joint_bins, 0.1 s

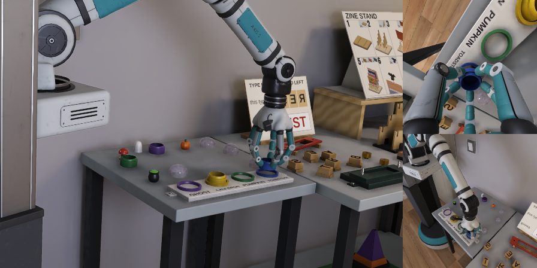R joints 20 55 78 0 47 -80, 661 -213 902, 0 0 -100, 50 87 0, 42, tips 0 -28 147, 28 -9 146, 18 24 146, -17 24 146, -27 -8 146. Torso joints 766. Base. Camera -825 -1129 1427, 76 59 -26, 63 -77 8

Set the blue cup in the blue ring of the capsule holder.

128 130 126 128 128 128 44 128 128 128 128 128 128 128 128 128 128 128 128 128 128 128 128 128 128 128
